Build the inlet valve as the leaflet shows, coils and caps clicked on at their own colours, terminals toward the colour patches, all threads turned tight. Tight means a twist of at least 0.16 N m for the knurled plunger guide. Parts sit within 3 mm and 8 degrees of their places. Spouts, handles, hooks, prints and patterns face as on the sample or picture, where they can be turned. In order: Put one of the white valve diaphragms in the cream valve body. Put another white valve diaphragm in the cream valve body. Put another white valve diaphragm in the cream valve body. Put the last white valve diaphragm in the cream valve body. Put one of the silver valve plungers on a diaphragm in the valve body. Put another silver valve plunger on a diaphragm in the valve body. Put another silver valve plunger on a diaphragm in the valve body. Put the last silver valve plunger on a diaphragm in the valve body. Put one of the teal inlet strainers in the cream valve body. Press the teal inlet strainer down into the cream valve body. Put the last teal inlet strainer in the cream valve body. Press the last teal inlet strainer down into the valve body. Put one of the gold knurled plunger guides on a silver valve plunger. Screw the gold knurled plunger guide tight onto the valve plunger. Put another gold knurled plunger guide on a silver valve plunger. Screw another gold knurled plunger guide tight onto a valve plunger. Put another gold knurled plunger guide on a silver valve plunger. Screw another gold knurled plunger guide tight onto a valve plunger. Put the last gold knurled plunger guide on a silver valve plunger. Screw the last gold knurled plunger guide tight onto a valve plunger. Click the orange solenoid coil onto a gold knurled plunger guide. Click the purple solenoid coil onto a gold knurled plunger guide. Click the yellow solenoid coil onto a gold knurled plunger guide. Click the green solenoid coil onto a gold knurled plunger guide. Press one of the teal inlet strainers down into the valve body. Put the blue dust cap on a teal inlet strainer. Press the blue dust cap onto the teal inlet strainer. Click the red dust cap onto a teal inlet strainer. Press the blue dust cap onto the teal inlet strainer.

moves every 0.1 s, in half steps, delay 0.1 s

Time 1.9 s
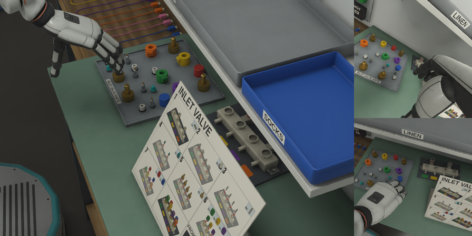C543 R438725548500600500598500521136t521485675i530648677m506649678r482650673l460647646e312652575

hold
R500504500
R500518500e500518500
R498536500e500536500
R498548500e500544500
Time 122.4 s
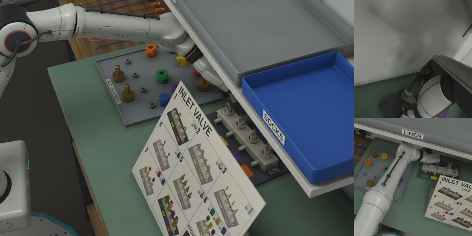C543 R545764556529596503584476451027t521532677i521601678m509561604r486557594l469555585e404682527

R496516502
R494522502
R496524502i501497500
R496528500i501495500
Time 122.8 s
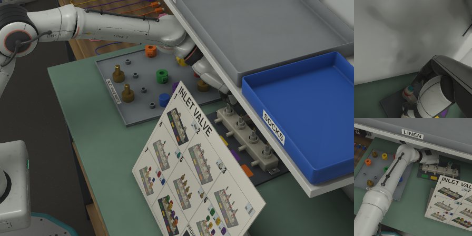C543 R544765556531595502583474451029t521532677i521604678m509562605r486557594l470555585e404682527

R498530500
Ri501493500
Ri501492500
R500520498
R500510498i502491499
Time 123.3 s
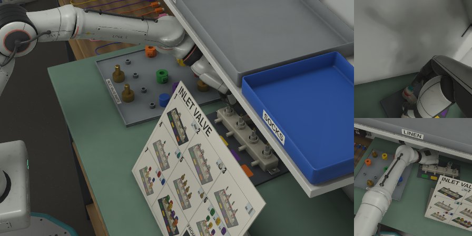C543 R544765556532595502583473451028t521533676i521604678m509562605r486557594l470555585e404682528

R500502496i502491499
R500492498i501491499
R500486498
R498482498
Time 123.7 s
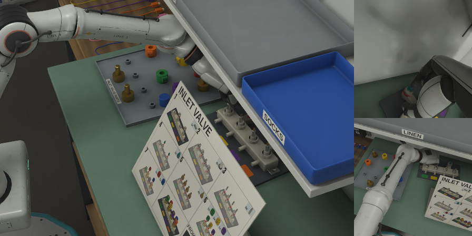C543 R544765556530595502583475451026t521533676i522598678m509561605r486557594l470555585e404682527

R498486498i499503500
Ri499505500
Ri499505500
hold
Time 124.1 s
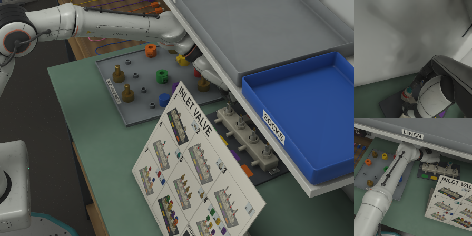C543 R544763556529596503584476451025t521533677i522597678m509562605r486557594l470555585e404682527

R498496498t500498500i500504500
R494494502504500500500t500492500i500509500
R486492507508502498500t500490500i500510500
R475492515512504495500t500492500i500507500
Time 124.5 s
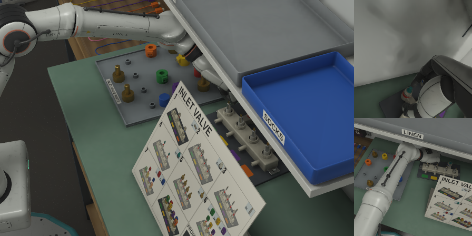C543 R544762556529596504584477450031t521530677i522604678m509562605r486557594l470555585e404682527

R465496524518504495500
R453498532524506495500
R442498539528510495500
R432494547526510497500
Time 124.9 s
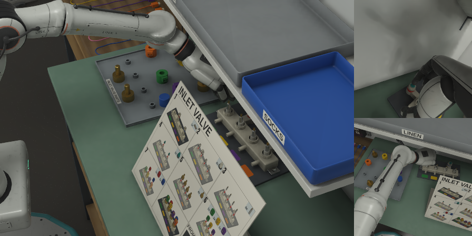C543 R536761563534592517580481443043t521522677i521611678m509562605r486557594l470555585e394676525

R426492552526512499500
R424494552524512499500
R428498545524512497500
R438504537522510495500
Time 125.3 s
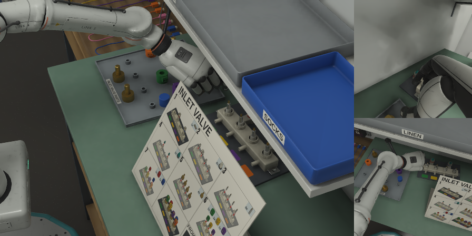C543 R522760574538587530575489434043t521522677i522611678m509562605r486557594l470555585e387673524

R449508526518508495500
R467510518514504497500
R478508511510502498500
R490504504
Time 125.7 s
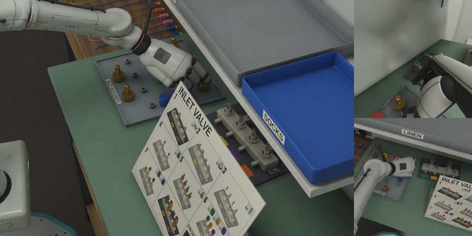C543 R512761581545581539570496429043t521522677i522611678m509562605r486557594l470555584e380671523

hold
hold
hold
R504508502t500505500i500498500
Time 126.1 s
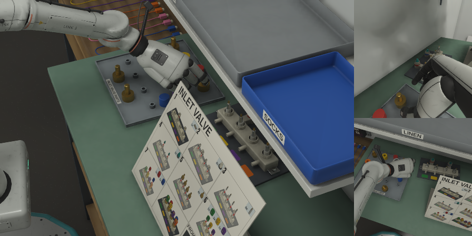C543 R510762582545580540570497428043t521522677i522611678m509562605r486557594l470555585e380671523

R508518508t500507500i500492500
R513526511i500489500
R515528513t500505500i500496500
R517532515t500504500i500496500
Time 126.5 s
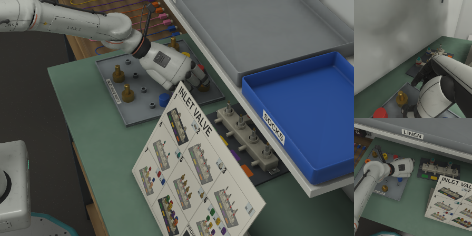C543 R513766584545580540570497428032t521528677i522602678m509562605r486557594l470555585e384673526

R515534515t500504500
R513528513t500501500i500498500
R511522512t500506499i500494499m500500498r500501498l500501498
R508516508t500501500i499499500m500500501r500501500l500501500
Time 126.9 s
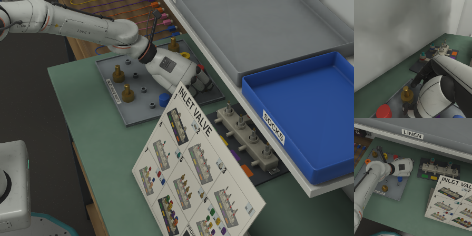C543 R516773588545580540570497428027t521532677i522600678m509562605r486557594l470555585e389675530

R504510504t500506499i500495499m500500499r500500499l500500499
R502502500t500499501i500502501m500500502r500500501l500499501
hold
Rt500497501r500500501l501500501
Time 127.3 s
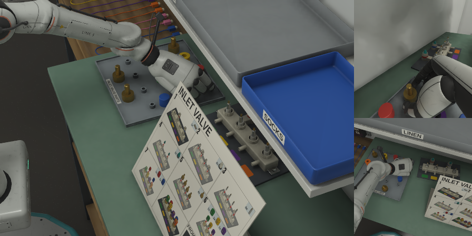C543 R517776589545580540570497428022t521536676i522597678m509561604r486557593l469556584e391676531

Rt500497500
Rt500502500i500496500
R498500500500502500500t500505500i500494500
Ri500493499
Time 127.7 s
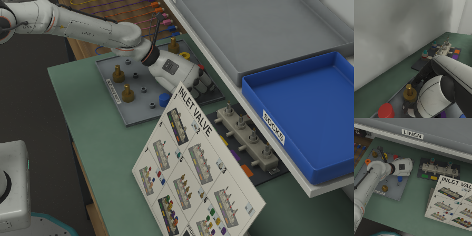C543 R517776589545580540570497428022t522536677i522598679m509561606r486557594l470555585e391676531

R500500498500502500500t500505500i500493500
R500500498500504500500t499505500i499499500
Rt500503499i500498499m500501500
R500500498500502498500t500508498i501492498m500501497r500500498l500500498
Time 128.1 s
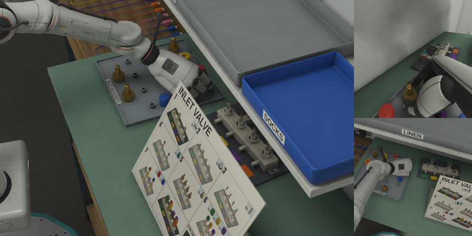C543 R517775589545580540568497427017t522539677i521594679m509561606r486557594l470555585e391677532

R500500498500504498500t501513496i502486496m500499495r500500496l501500496
Rt501516496i502485496m500499495r500500496
R498496498t501516496m500500495r500500496l501501496
R500492498m500500495r500500496l501501496
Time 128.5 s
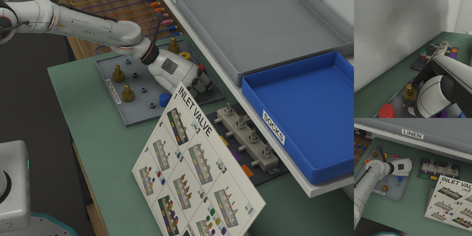C543 R517776589547580539567497426015t522540676i522592678m509562600r486557589l470556580e391677532

R502480494500502500500t501513497i501488497m500500496r500500496
R505466488500504500500t501509498i500492498m500500496r500501496l500501497
R517456471500510500500t502508498i501493498m500500496r500501496l500501497
R532450452502518498500m500500496r499501496l500501497
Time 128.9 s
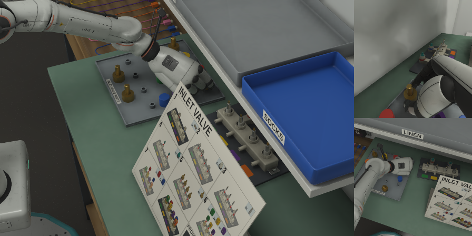C543 R519771587547580537565497424016t521540676i521592678m510562595r486558585l470557576e390676531

R547450436502526498500t501510498i501491498m500501496r499501497l500501497
R555454425502530498500t501511498i501489498r499502498
R560462417502534496500t501512497i501488497m500502498r500502498l500501499
R562468415502536494500t502514497i502486496
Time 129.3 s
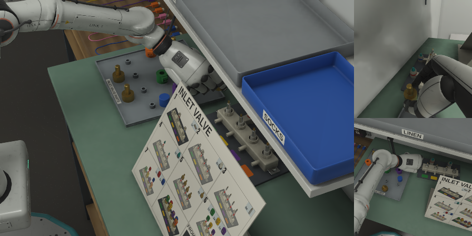C543 R530761572555579528549498413016t521540676i521592678m510563590r486559581l469559573e393677530

R564474417502536492500t502515497i503485496r500502499
R566478415502538492500
R562486417502540492500t502515496i502485496
R558490415500540490500
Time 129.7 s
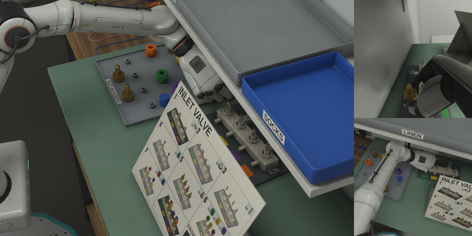C543 R544756553564576513523498403016t521540677i522592678m510564589r486561580l469559573e402682531

R550492408498540494500
R537490402500542498500
R525488399500540502500
R513488401500536506500
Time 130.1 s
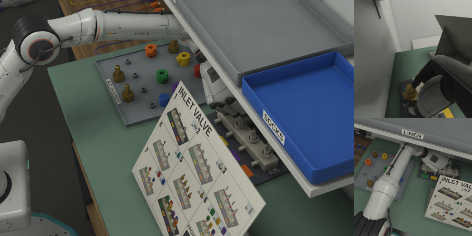C543 R555754532566574493492498400016t521540676i521592678m510564589r486561580l469559573e415691532

R506490408500532508500
R500492424500524508500
R499496446500518508500
R498498464500512504500
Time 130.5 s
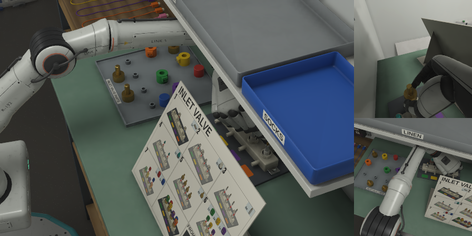C543 R555753513559579480471498404016t521540676i521592678m510564589r486561580l469559573e424699528

R497502484
R498500494498502500500
hold
hold
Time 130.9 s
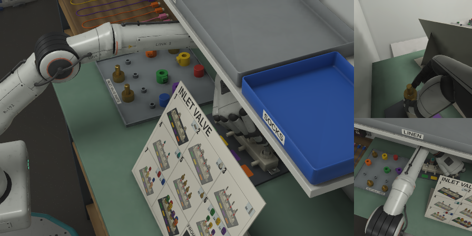C543 R555754510556580478468497405016t521540676i521592678m510564589r486561580l469559573e427702528

hold
hold
R500500498t503518496i503482495
R500504498502500498500t503518495
R500506498t503519495
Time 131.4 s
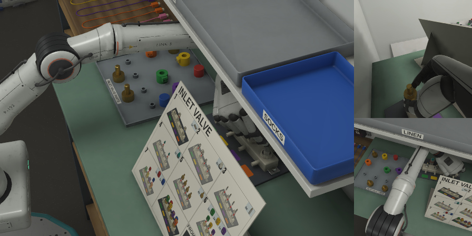C543 R556754510557579478468497405016t521541677i522592678m510564589r486561580l469559573e427702528

R498506498
R498512498
R498516498
R498520498
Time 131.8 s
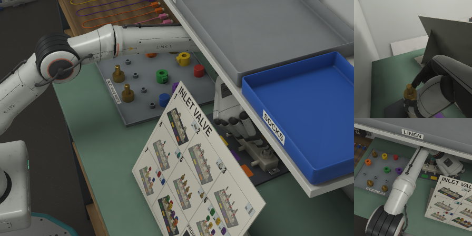C543 R556757509557579479467498405016t521541676i522592678m510564589r486561580l469559573e427702527

R498524500
R498528500
R498526500
R498518498
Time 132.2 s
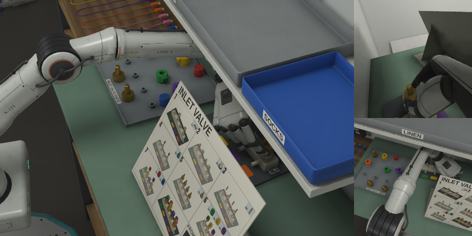C543 R556763509557579478468498405016t521541676i522592678m510564589r486561580l469559573e427703528

R498514498500502500500
R498506500500512500500
R500502504500522500500
R502502504500526500500
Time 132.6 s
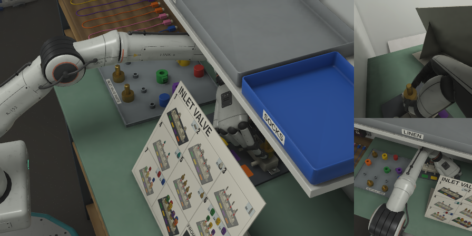C543 R556765509556579475462498408016t522541676i522592678m510564589r486561580l469559573e429705528

R500500502500524500500
R500498500500516500500
hold
hold
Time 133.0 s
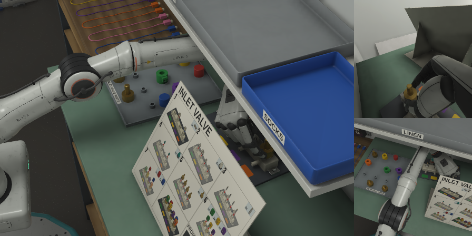C543 R556766510551579467449498414015t521541676i522592678m510564589r486561580l469559573e437721532

hold
Rt502511497i501489497
R498500498500498500500t500502500i500498500
Rt500499500i500501500
R498500498500498500500t500499500i500501500
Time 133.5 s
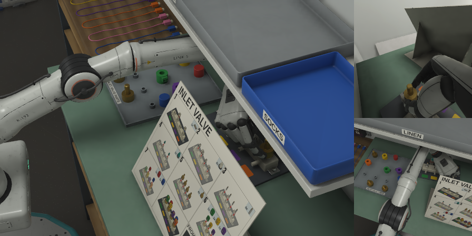C543 R556766510552579468449498414017t521540676i521593678m510564589r486561580l469559573e437721532

R498500498500496500500t500498500i500502500
R496496498500496500500t500498500i500502500
R492488504502492504500t500495500i500505500m500498504r500498503l500499502
R487482513502486508500i500503500m499499508r500496505l501496504
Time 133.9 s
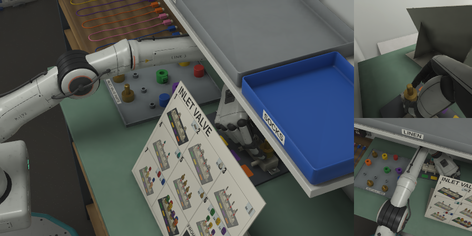C543 R556766510552579469451498413021t521538677i521595678m510564589r486561580l469559573e436718531

R479472521503478514500t501498500m499499508r500498509l501497507
R475470529503470518500r500499507l501499504
R475474531503462520500m500500503r500500506l501500503
R477484529501460522500m500500503l500500502
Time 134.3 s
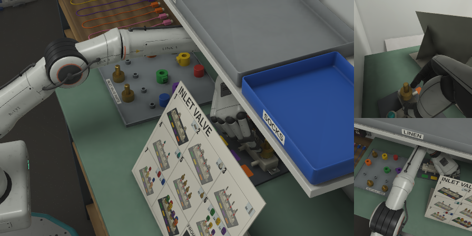C543 R552761515549585478467495406025t521534677i522599678m509562598r486558589l469556579e429706530

R479494515497456522500m500500503r500500503l500500502
R480504499495456522500m500500503r500500503l500500503
R483508481495454522500m500500503
R489510471493454524500m500500503l501500502
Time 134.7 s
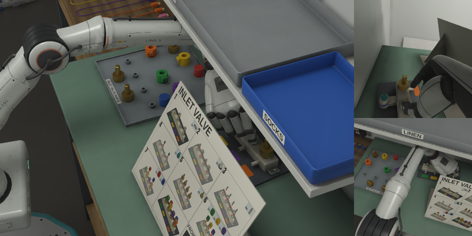C543 R547761519538592491500490400025t521534677i522599678m509562601r486557593l469556582e420694527

R498512462491454524500m500500503l501500502
R506512460489452525500
R512508461487452523500
R518506467487452523500
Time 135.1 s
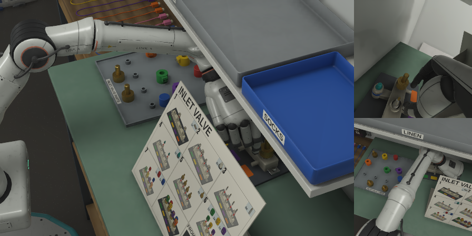C543 R546764512522597495537487408024t521534677i522599678m509561605r486558594l470555585e415689521

R523506475485452523500
R525504481483452521500
R524502489481452517500
R522498493481452515500
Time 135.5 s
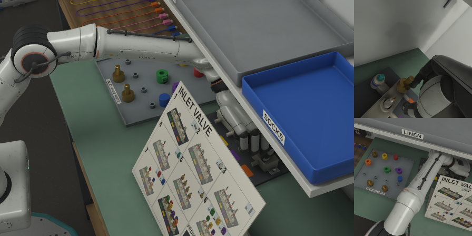C543 R550766507506599489570488430024t521534677i522599678m509561605r486558594l470555585e418690517

R520496501481452515500
R518494507481454513500
R515496511481454513500
R513494513483454513500
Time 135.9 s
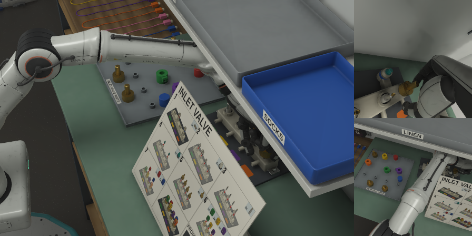C543 R554766506500597475592490462024t521534677i522599678m509561605r486558594l470555585e420692516

R511496516482456511500
R507496516484462507500
R503498514488472505500
R502498510490480502500
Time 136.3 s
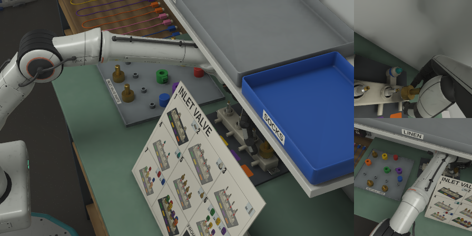C543 R556765509502592461600496495024t521534677i522599678m509561605r486558594l470555585e420692516

R500498504494488500500
hold
hold
R498498500502502500500
